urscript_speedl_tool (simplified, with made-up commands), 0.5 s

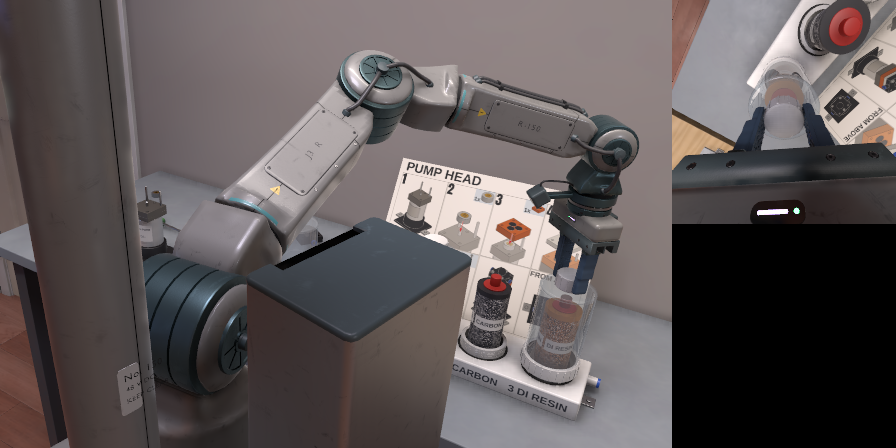R 400 475 824, 0 100 0, -24 0 97, 43. Base. Camera 1497, 2 44 90, 100 -6 0

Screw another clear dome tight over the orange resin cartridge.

speedl(in_tool([-0.001, 0.000, 0.000, -0.01, -0.01, 0.04]), a=5)
rq_move(126)
set_base([0.000, 0.000, -0.002])
